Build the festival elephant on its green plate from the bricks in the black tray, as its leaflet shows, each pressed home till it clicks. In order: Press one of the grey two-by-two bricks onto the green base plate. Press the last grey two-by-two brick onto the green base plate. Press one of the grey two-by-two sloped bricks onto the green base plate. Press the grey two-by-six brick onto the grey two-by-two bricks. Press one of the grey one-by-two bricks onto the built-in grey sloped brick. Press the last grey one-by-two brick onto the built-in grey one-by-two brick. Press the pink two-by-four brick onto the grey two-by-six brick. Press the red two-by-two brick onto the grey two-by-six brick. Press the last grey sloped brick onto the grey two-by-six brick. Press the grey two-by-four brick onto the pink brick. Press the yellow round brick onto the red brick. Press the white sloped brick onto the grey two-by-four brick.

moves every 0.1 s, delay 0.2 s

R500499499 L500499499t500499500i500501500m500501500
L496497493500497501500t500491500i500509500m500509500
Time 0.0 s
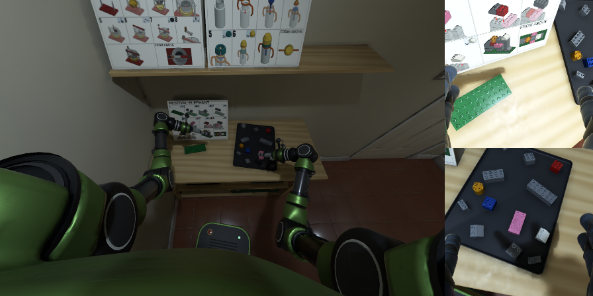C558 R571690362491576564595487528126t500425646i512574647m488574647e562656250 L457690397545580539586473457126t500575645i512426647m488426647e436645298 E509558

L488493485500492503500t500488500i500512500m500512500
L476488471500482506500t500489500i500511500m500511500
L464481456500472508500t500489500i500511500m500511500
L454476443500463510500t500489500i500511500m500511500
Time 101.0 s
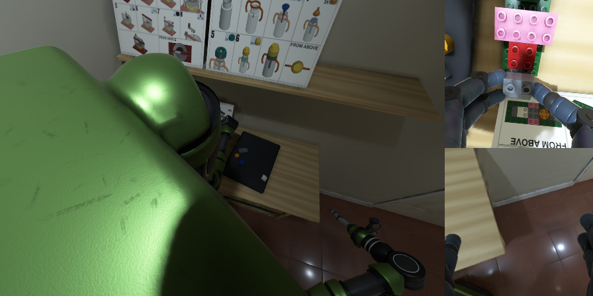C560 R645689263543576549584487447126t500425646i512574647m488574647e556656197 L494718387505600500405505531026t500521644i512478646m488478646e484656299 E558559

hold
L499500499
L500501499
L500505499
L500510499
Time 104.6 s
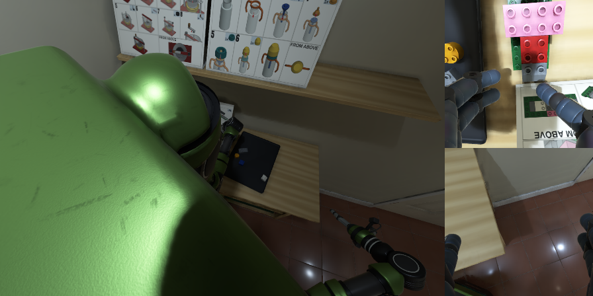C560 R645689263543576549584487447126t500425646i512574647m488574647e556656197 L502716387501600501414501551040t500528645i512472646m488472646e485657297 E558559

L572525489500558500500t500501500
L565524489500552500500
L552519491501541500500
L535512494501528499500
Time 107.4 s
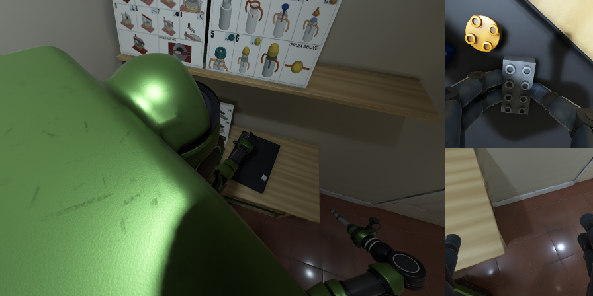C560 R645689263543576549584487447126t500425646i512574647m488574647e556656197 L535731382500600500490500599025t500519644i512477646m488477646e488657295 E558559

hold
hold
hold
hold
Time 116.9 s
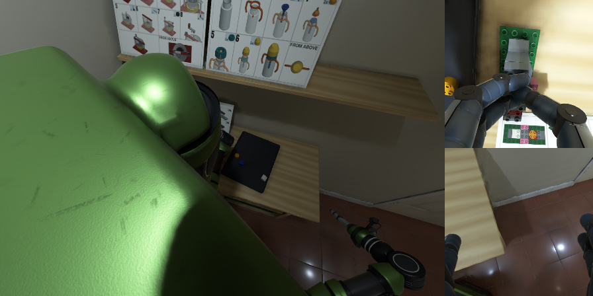C559 R645689264542576549584488447126t500425646i512574647m488574647e556656198 L486716367503599510405500532000t500499642i512502641m488502643e476657273 E558559

hold
L498512500m500513493
hold
hold
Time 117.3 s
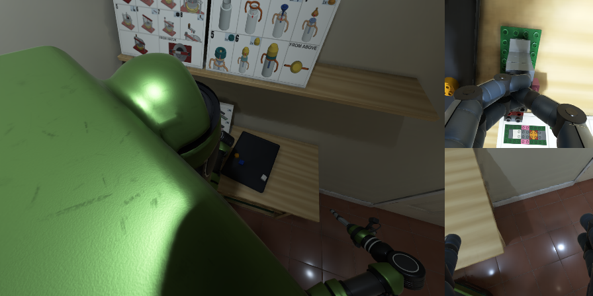C559 R645690264542576549584488447126t500425646i512574647m488574647e556656198 L487716367503599511405500532000t500498641i512504640m488504642e476657274 E558559

L497504500
L498497500
L503494501497500500500
L508493502496500501500
L508496502
L505501500i500511494
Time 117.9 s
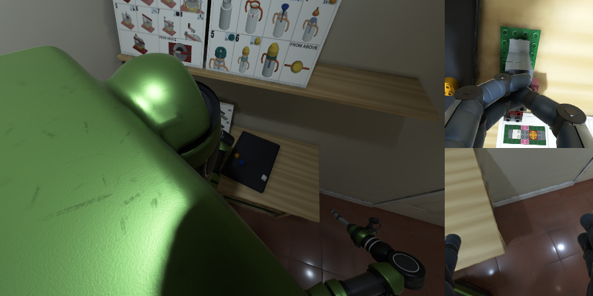C559 R645689263542576549584487447126t500425646i512574647m488574647e556656197 L487715366503600509405500532000t500498641i512503642m488503643e476657273 E558559

L502507499
L500511499
L500513499
L499515499
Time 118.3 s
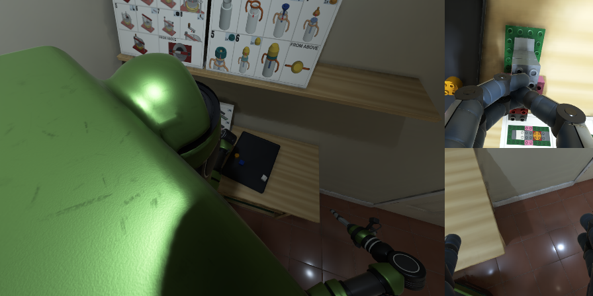C559 R645689263543576549584487447126t500425646i512574647m488574647e556656197 L489715367502600507405500532000t500498641i512502642m488503643e477657275 E558559

L499516499
Lt500484490
hold
hold
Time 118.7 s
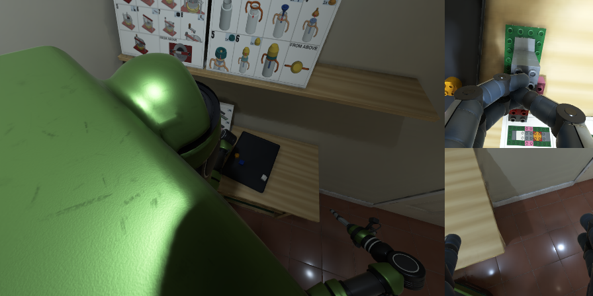C559 R646690264542576549584488447126t500425646i512574647m488574647e556656198 L489716368502600508405500532000t500496640i512502642m488503643e477657277 E558559

L499506499
L499500499
L499498499
L499497499t500485491i500510495
L499492499t500492495i500505498m500507496
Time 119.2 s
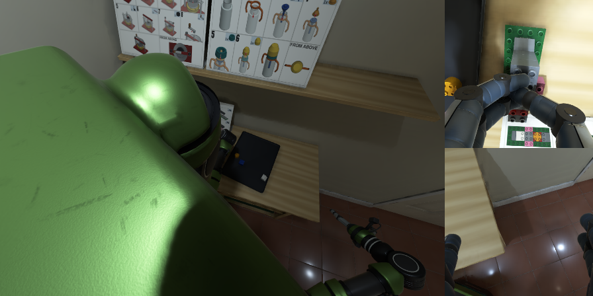C559 R645689263542576549584487447126t500425646i512574647m488574647e556656197 L489716367502600507405500532000t500496640i512503641m488503643e477657276 E558559

L501486499t500504501i500496502m500496501
L510480500500497501500t500521505i500481505m500483504
L524480501499494502500t500526504i500475504m500478503
L545493504498488503500t500531505i500477504m500471504
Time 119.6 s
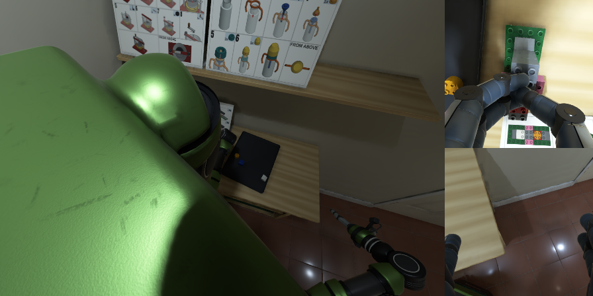C559 R645689263543576549584487447126t500425646i512574647m488574647e556656197 L489713366502600507405500532000t500499641i512501642m488502643e477657276 E558559

L562511507497482503500
L572530510496479501500t500513501i500486501m500484501
L571541511495478499500m500493500
L559540509496481498500
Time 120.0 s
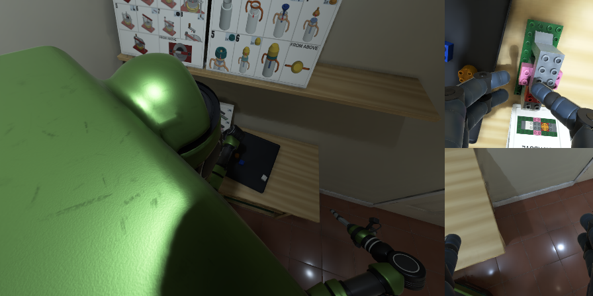C559 R645689263543576549584487447126t500425646i512574647m488574647e556656197 L503712368498600505402497519033t500528646i512479646m488476647e482658289 E558559

L543532506497485498500
L525519502498491498500
hold
hold
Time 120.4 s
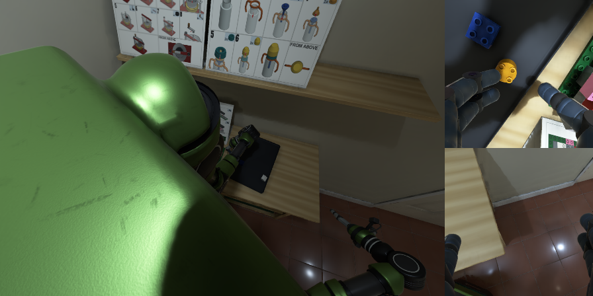C560 R645689263543576549584487447126t500425646i512574647m488574647e555656196 L521724371499600501400499499042t500530645i512471646m488471647e491655301 E558559

hold
hold
hold
L499500500
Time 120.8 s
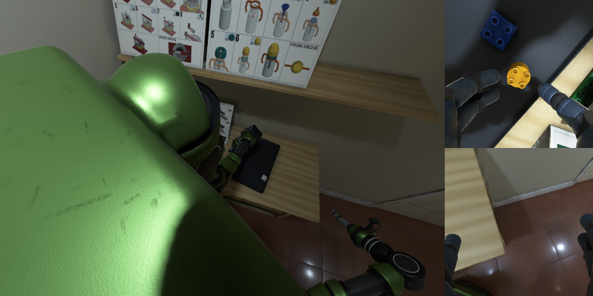C559 R645689263543576549584487447126t500425646i512574647m488574647e556656197 L524726371500600500400500497042t500530645i512471646m488471647e492655302 E558559

L499500500
L499500500
L499500500
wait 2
L499504500
L499508500
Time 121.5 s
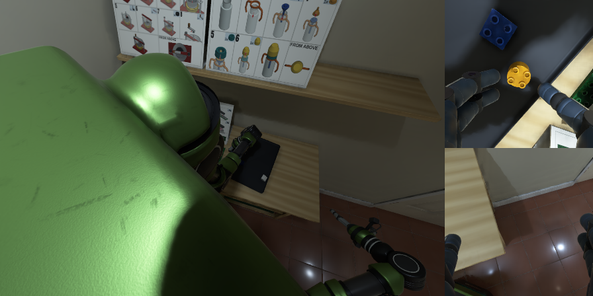C559 R645689263543576549584487447126t500425646i512574647m488574647e556656197 L523726371500600500400500497042t500530645i512471646m488471647e492655302 E558559

L499515499
L499519499
L500519499
L500515499t500496500i500504500m500504500
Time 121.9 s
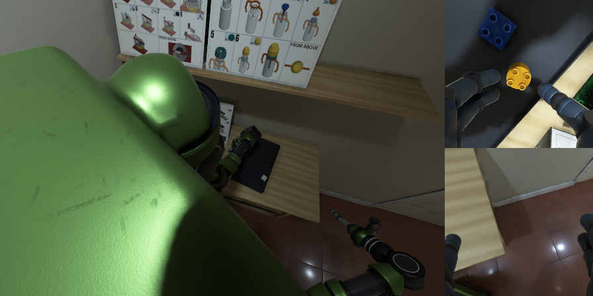C560 R645689263543576549584487447126t500425646i512574647m488574647e556656197 L523728372500600500400500497042t500530645i512471646m488471647e493655303 E558559

Lt500490500i500510500m500505500
L499504499t500495500i500506500
Lt500495500i500505500m500505500
L499500499t500497500i500503500m500505500
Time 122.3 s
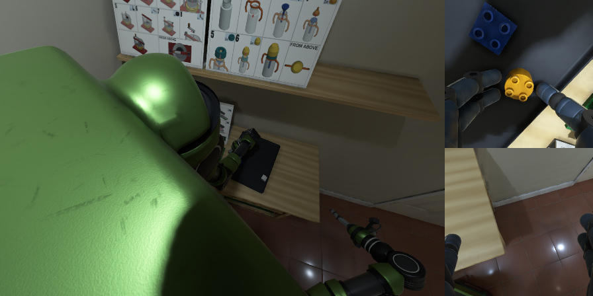C560 R645689263543576549584487447126t500425646i512574647m488574647e556656197 L523734372500600500400500497036t500527645i512474646m488474647e493654304 E558559

Lm500505500
Lt500491497i500507498m500506498
Lt500485494i500512496m500510496
L499499499m500509496
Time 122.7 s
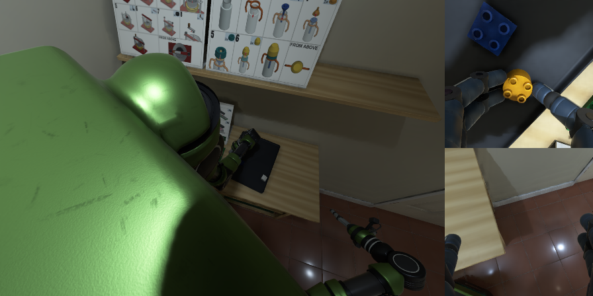C559 R645689263543576549584487447126t500425646i512574647m488574647e556656197 L523734372500600500400500497026t500522646i512478647m488479647e493654304 E558559

L499493499t500487496m500509498
L499485499t500489497m500508498
L499478499
L499476499
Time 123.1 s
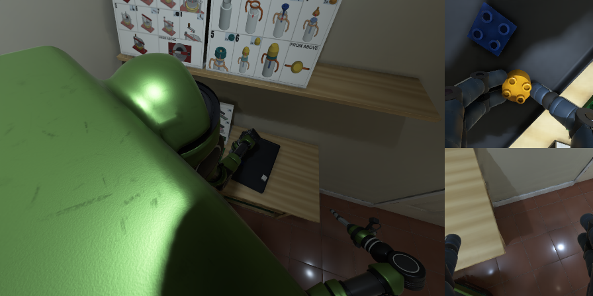C560 R645689263543576549584487447126t500425646i512574647m488574647e556656197 L523734371500600500400500497023t500520644i512479646m488480646e493654304 E558559

L500481500t500490497i500511497m500507498
Lt500491497i500510497
Lm500506498
Li500509497
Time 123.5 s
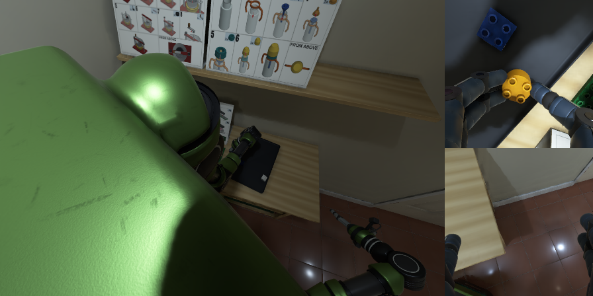C559 R645689263543576549584487447126t500425646i512574647m488574647e556656197 L523727371500600500400500497023t500520645i512479646m488480646e492655302 E558559

L499499499t500492497
L499499499
L495496502
L489490506500501501500t500491497
L476480515499503502500t500490497i500510497
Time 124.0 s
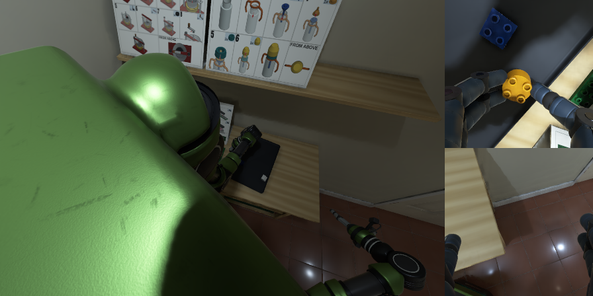C560 R645689263543576549584487447126t500425646i512574647m488574647e556656197 L523726371500600500400500497024t500520645i512479646m488480646e492655302 E558559

L460470525499505502500m500507498
L443465529500505502500
L432466525502504500500t500489497i500511497
L432474514502502499500t500488496i500512496m500508497
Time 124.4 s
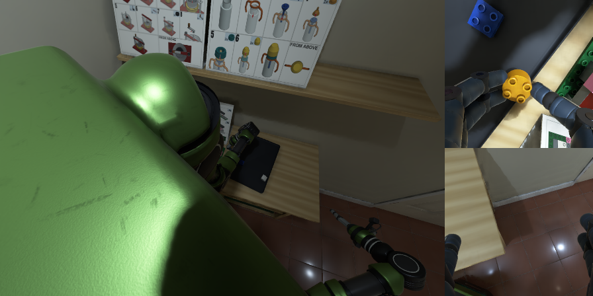C559 R645689263542576549584487447126t500425646i512574647m488574647e555656197 L515720377498600499400498500024t500520645i512479646m488480646e490655303 E558559

L442486501501500498500t500486495i500513496m500510497
L459495494i500514496
hold
Lt500489497i500512497m500507498
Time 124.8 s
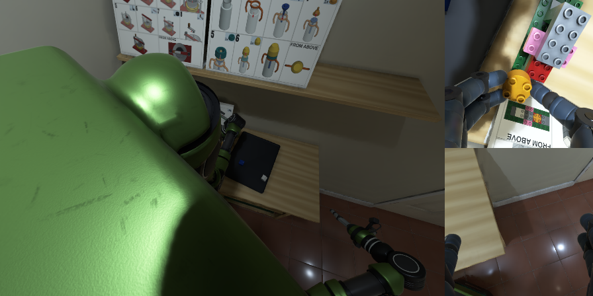C560 R645689263543576549584487447126t500425646i512574647m488574647e556656197 L496712381500600500400500502023t500520645i512479646m488480646e485656298 E558559

Lt500492497i500510497m500505498
Lt500492498i500509497m500505499
hold
hold
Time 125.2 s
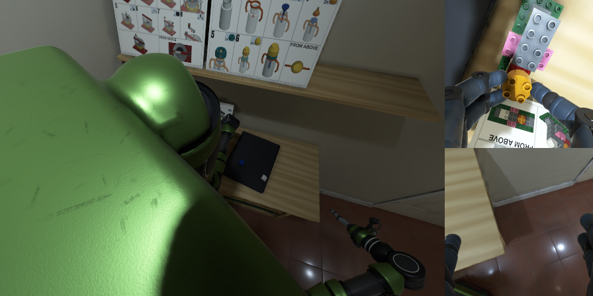C559 R645689263542576549584487447126t500425646i512574647m488574647e556656197 L492712380500600500400500502023t500520645i512479647m488480646e484657297 E558559

hold
L499498498
Lt500492498i500508498m500504499
Lt500493498
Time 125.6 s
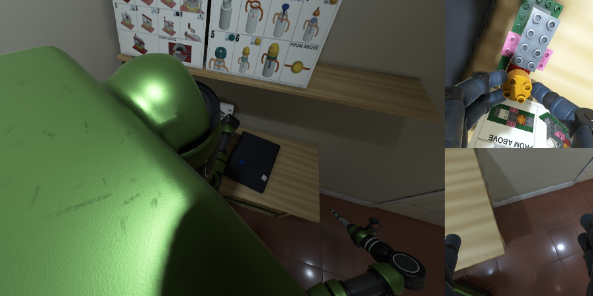C560 R645689263543576549584487447126t500425646i512574647m488574647e556656197 L492712380500600500400500502024t500521645i512479646m488480646e484657297 E558559

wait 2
L499500500t500494498i500507498m500503499
L500501501
L500506501
L500510500
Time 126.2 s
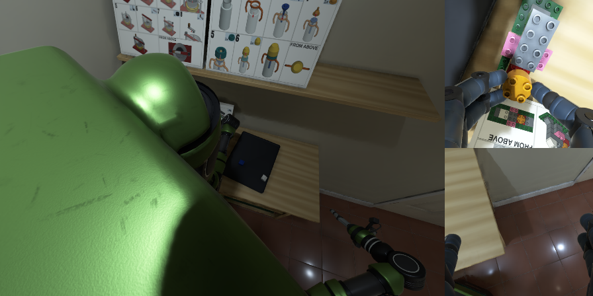C559 R645689263543576549584487447126t500425646i512574647m488574647e556656197 L492712380500600500400500502024t500521645i512479647m488480646e484657297 E558559

L500512499
L499512498
L499510498
L499509498
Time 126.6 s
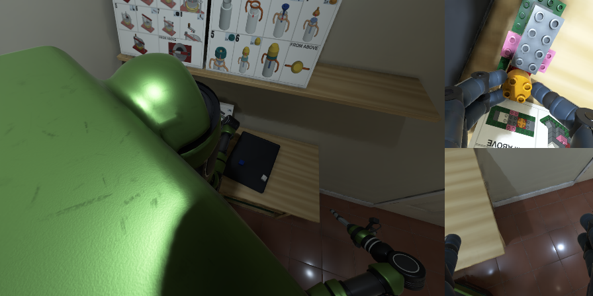C560 R645689263543576549584487447126t500425646i512574647m488574647e556656197 L492715380500600500400500502024t500521645i512479647m488480646e484657297 E558559

L499510499
L499511499500500500500
L500511499
L499512499t500492498i500509497m500505499
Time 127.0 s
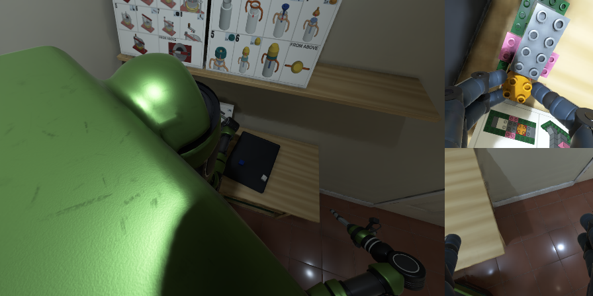C559 R645689263543576549584487447126t500425646i512574647m488574647e556656197 L492719380500600500400500502024t500521645i512479647m488480646e484657297 E558559

Lt500489496i500511496m500507498
L499509499t500486495i500513496m500509498
Lt500484495i500513496
L499508499t500482493i500514496m500511497
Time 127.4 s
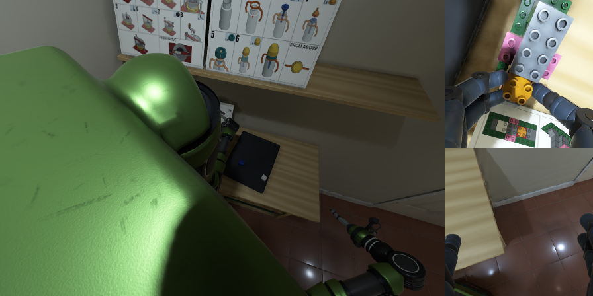C559 R645690264542576549584488447126t500425646i512574647m488574647e556656198 L492720381500600501400500502023t500521645i512480646m488481645e484657299 E558559

Lt500481493m500512497
hold
L499505499i500515496
L499501499500500500500i500515495m500512496
L499500499t500490497i500508498m500506498
L499499499t500501500i500501500m500501500
Lt500502500i500499500m500499500
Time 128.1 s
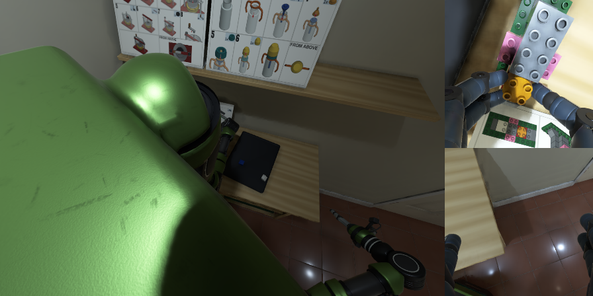C559 R645689263542576549584487447126t500425646i512574647m488574647e556656197 L492720381501600501400500502023t500520644i512480646m488481645e484657298 E558559

Lt500503500i500497500m500497500
Lt500502500i500497500m500497500
Lt500502500
Li500498500
Lt500502500i500498500m500498500
L500497499t500504501i500496501m500495501
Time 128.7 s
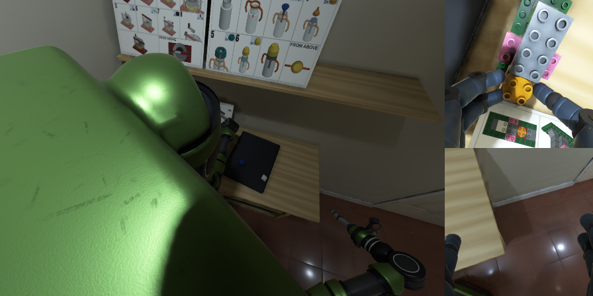C560 R645689263543576549584487447126t500425646i512574647m488574647e556656197 L492720380500600501400500502031t500525645i512476646m488478645e484657297 E558559

L500491499t500504501m500495501
L504482496500503501500t500504501i500496500m500495501
L510474492499508502500
L525472483498519504500
L542478472497533506500i500499500
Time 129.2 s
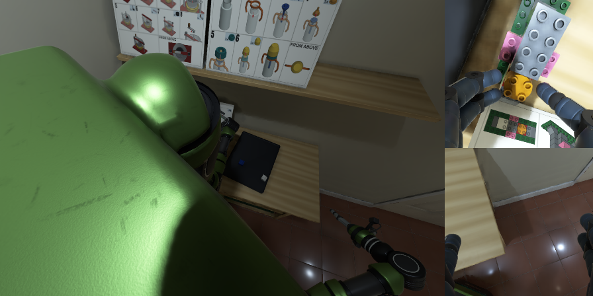C560 R645689263543576549584487447126t500425646i512574647m488574647e556656197 L492718380500600501400500503038t500528646i512473647m488473646e484657297 E558559

L556489461496546506500
L564500455496554505500
L567510452495558503500
L567516452495560501500
